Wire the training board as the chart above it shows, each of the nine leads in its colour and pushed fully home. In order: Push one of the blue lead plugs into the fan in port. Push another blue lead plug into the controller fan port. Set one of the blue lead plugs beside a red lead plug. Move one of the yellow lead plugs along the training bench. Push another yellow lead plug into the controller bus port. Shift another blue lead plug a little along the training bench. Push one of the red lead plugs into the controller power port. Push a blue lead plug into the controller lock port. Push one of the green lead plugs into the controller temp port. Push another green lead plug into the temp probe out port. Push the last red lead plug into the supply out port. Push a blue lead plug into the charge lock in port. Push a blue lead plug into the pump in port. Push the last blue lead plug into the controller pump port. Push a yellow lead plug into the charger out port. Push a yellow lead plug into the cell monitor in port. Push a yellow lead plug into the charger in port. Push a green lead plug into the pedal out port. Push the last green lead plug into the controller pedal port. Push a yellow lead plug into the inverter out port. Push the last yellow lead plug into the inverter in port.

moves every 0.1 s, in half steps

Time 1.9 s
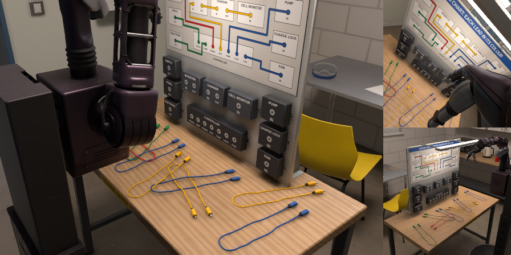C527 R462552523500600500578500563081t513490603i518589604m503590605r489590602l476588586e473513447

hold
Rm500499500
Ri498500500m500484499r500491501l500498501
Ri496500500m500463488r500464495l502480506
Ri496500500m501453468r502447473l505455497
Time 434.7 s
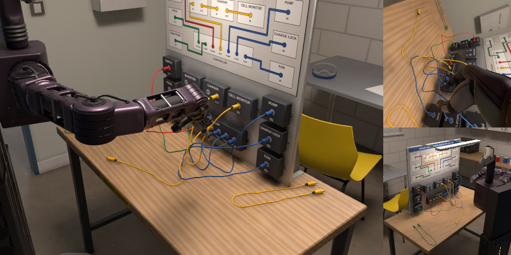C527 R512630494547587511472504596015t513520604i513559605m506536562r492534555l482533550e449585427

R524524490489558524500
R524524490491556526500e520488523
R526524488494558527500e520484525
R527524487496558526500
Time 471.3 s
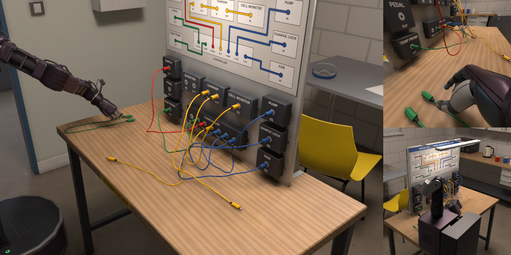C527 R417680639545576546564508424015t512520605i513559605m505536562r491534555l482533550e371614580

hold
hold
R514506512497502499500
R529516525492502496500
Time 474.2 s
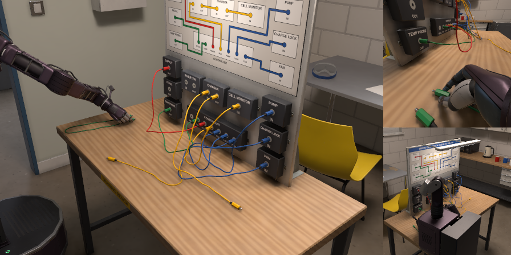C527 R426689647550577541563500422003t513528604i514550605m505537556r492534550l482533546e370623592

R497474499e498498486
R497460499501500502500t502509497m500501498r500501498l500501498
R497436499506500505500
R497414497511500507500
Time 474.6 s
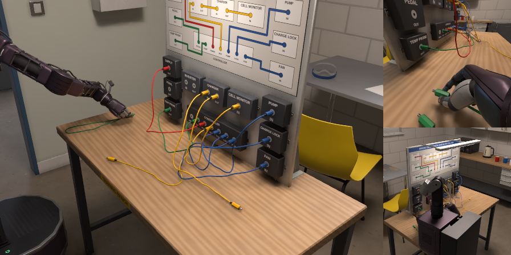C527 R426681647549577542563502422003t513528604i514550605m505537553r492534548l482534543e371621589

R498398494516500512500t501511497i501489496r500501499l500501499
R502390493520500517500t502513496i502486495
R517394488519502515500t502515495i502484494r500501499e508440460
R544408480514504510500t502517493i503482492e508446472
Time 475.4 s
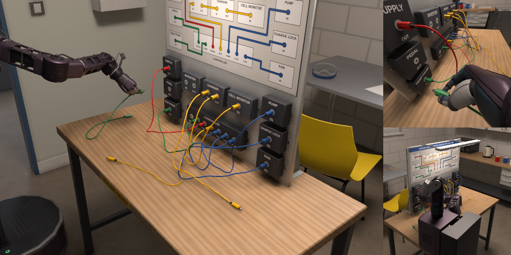C527 R442650638543576549560517422003t514528604i514550605m505538552r492536547l482535543e374605579

R585490465474500479500t502514495i502486494
R568496468481500485500t502517494i503483493
R543498476491500492500t502519493i503482492
R519498486t502521492i504480491
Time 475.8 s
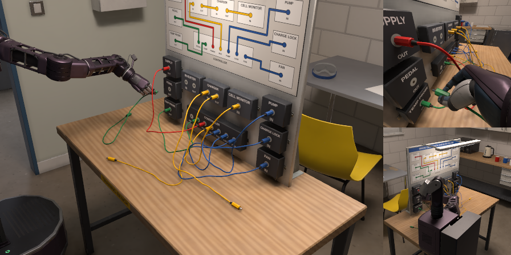C527 R456649632550577540561501421003t514528604i513549605m505537552r492536547l482535543e375606584

Rt501519493i503481492
Rt500512496i502487496
Rt500510497i499489496
Ri496489496
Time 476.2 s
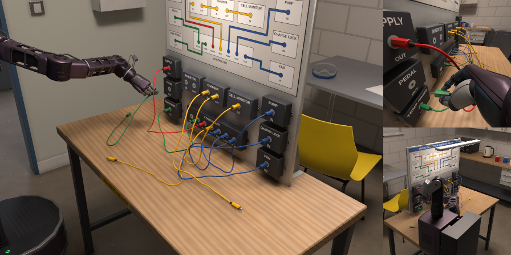C527 R458649631551577539561500421002t511529604i516550606m505537552r492536547l482535543e375606584

Ri501488496
hold
hold
hold
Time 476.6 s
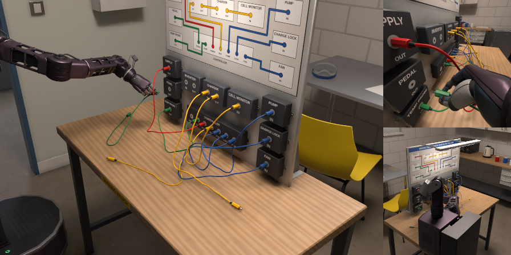C527 R458649631551577539561500421003t512528604i514550606m505537552r492536547l482535543e375606584

hold
hold
hold
hold
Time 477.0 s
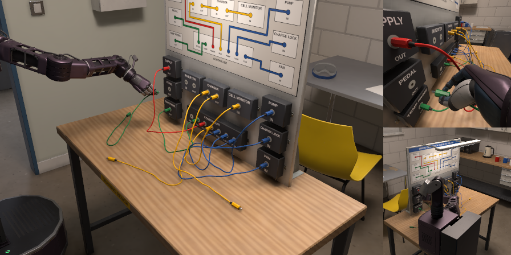C527 R458649631551577539561500421003t512528604i514550606m505537552r492536547l482535543e375606584

R501498504
R524498522498504501500t502513496i501487495
R546498540498510501500i501486495e519504586
R547498544498512501500t502514495i502485494
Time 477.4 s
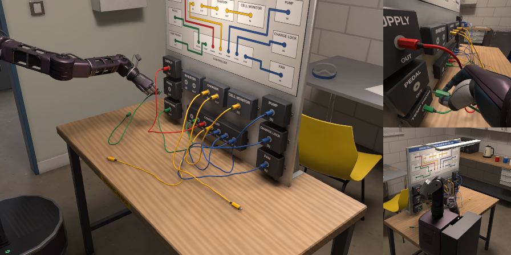C527 R462649634551577537559500419003t511528604i513550606m505537552r492536547l482535543e377606591

R533496534498512501500t503517494i503482493
R518496517498508501500t503520492i504480491
R511496509t504522491i505477490
R506496506t503520492i504479491
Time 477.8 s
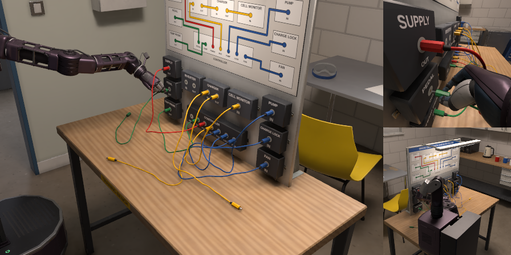C527 R468649639553578534554500416002t511529604i513549605m505537552r492536547l482535543e378606603

R506496506t502513496i502487495
R503498510
R504498511
R504498513t504515495i503483493
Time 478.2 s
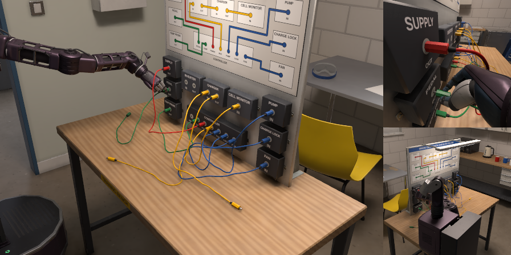C527 R469648640553578533554500416002t510529604i513550606m505537552r492536547l482535543e378606606

R505496515t505518494i504480492
R503496518t506520492i504478490
R504496520t506522490i505475488
Rt507524489i506472486
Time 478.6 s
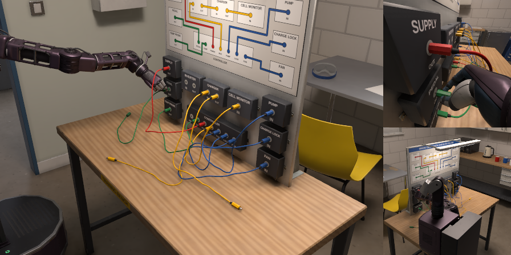C527 R469648641553578533553499415001t510530604i513550606m505537552r492536547l482535543e378606609

Rt507525489i506471485
Ri506472485
hold
hold
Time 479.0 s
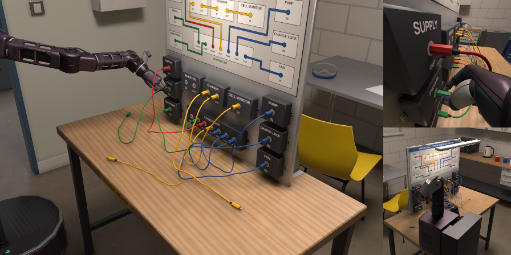C527 R470648641553578533553499415001t509531603i513551606m505537552r492536547l482535543e378606609

hold
R500500508t506517493i504479491
R498500501t502505498i501493498
R500504500500496500500t500499500i500501500
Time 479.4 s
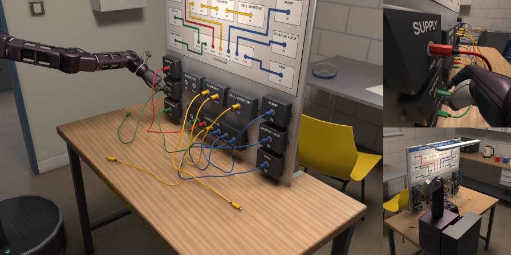C527 R469648641553578533554499416002t509530603i513551606m505537552r492536547l482535543e378606608

R499510496500494500500t500497500i500503500
R483508486500492500500t500495500i499505499
R466502473t502493500i500505499m500500503r500500503l500499501
R469498476500496500500t503494501i500503500m500498505r500498505l500498505
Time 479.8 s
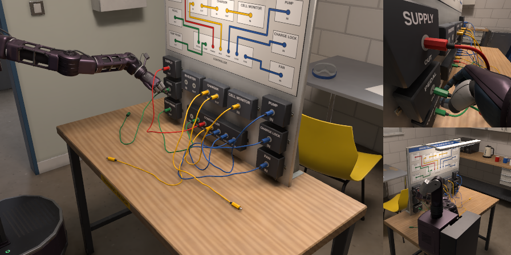C527 R467649639552578535557499418009t509525604i512556605m505537553r492536548l482535543e378607601

Rm500499507r500497504l500499504
R494498500t502499501i500499500m500499506r500499504
Rr500499504l501499502
Rm500501503r500500503l501499503
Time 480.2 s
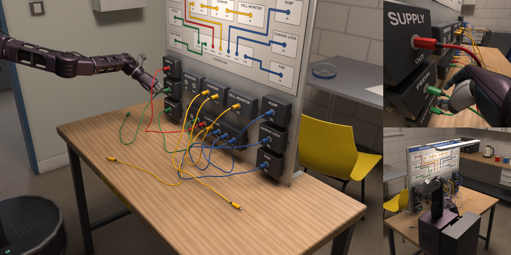C527 R465649637551578535558499418012t512522605i513557605m505536560r492534554l482533547e377607597

Rm500501502
hold
hold
R496496499
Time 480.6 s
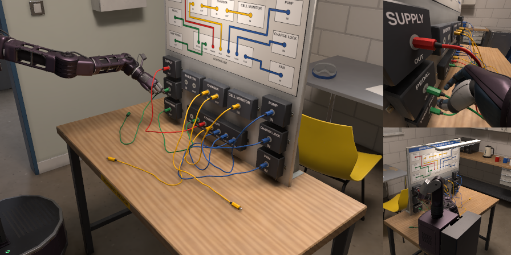C527 R465649637551578535558499418012t513522605i513557605m505536562r492534555l482532550e377607597

hold
hold
hold
R498500501t500506500i500495500
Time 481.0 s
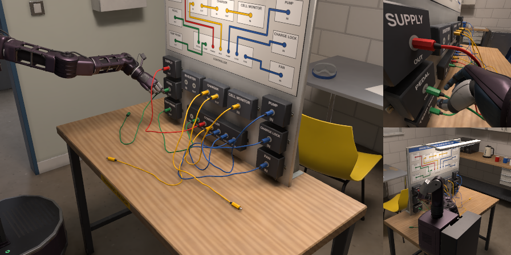C527 R465649637551578535558499418012t513522605i513557605m505536562r492534555l482533550e377607597

R498502501
Rt500506500i500495500
Rt500505500i501495500
Rt500505500i501495500
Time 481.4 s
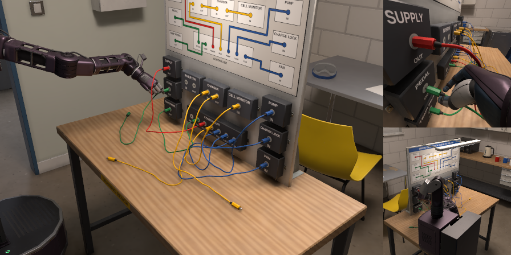C527 R465650637551578536558499418002t513529605i513551605m505537562r492534555l482533550e377607597

Rt500505500i501495500
R499496504t500506500i500495500
R502494508t500504499i500497499
R505494511t501512496i502488496m500500499r500500499l500501499
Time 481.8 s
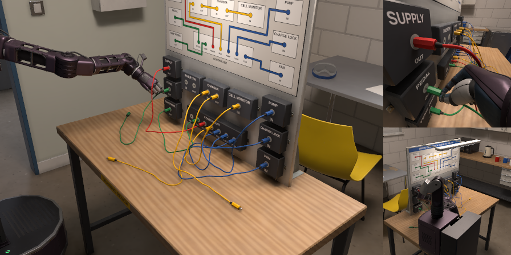C527 R465649637551578535558499418000t512532606i513548606m505537562r492534555l482533550e377607598

R508496512t503520492i504481492m500500497r500500497l500500498
R507496517t504521491i504479491
R508496520m500500497l501500498
Rm500500497r500500498l501501498
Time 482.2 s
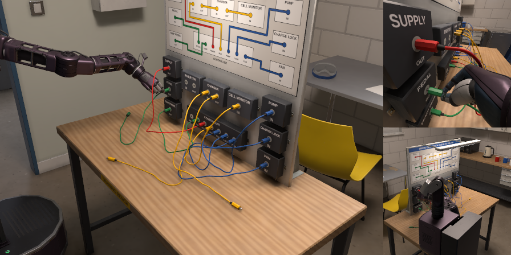C527 R466649637551579535557499418000t510535604i513549606m506537559r492534552l482533547e378607600

Rr500500498
hold
Rt505518493m500500497r500500498l500500498
hold
Ri504478491
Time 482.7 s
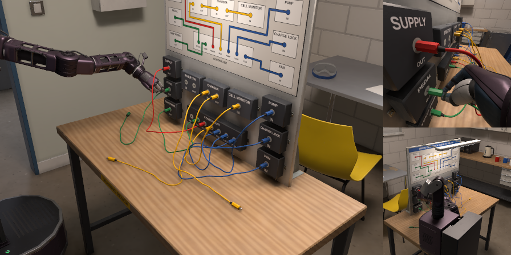C527 R466648637551579534557499417000t509536604i513549606m506537555r492534550l482534545e378607601

R501500510t505512495i503484493m500500501l500500501
R498500501t504498499i501496497m500500504r499500503l500499502
R499500498t503488500i500506499r500499503l500499504
R501500497t503487500i500508499m500498504r500499503
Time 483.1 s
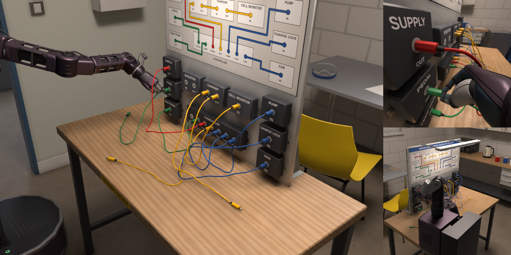C527 R466649637551578535557499418000t511532604i513550605m506537558r492533552l482533547e378607599

R497500497t502487500i499509500m500499503r500500502
R491500492t501493500i499504500m500500503r500500502l500500502
R489498493t500499501
Ri500499501r500500501
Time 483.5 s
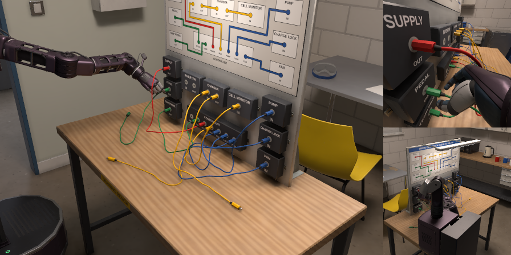C527 R466649636551578536558499418014t513520604i512558605m506536561r492533554l482532549e377607597

Rt500502500r500501501
Ri500499500
hold
hold
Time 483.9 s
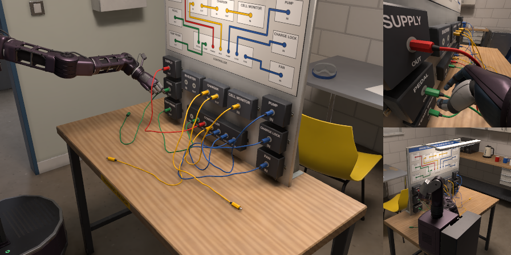C527 R466649636551578535558499418012t513522604i513557605m506536562r492534555l482532550e377607596

hold
R497498503t500502500i500496500
R497500505t500504500i500495500
Ri501495500
